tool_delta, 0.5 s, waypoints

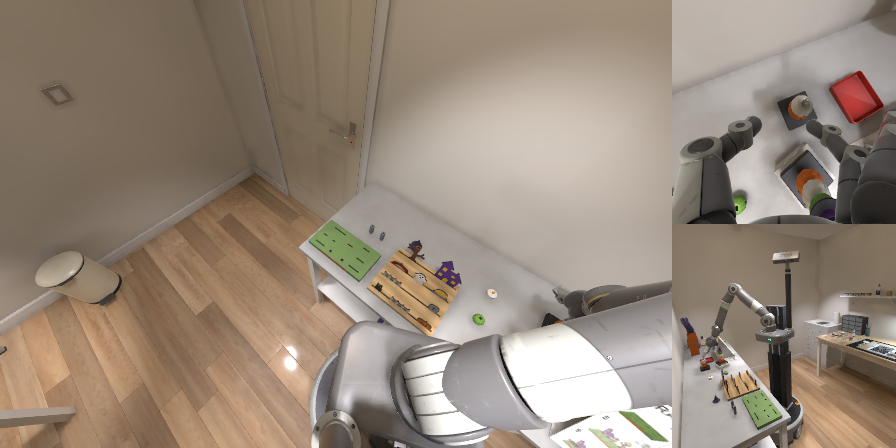R 762 775 206, 49 85 19, 38 -1 -92, 60, tips 0 -43 176, 30 125 157, 0 41 178, -30 121 160. Base. Camera 960, 0 82 58, 100 0 0

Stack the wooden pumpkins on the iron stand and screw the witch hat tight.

R455455476532493448501t500500500i500500500m500500500r500504496 B500500500
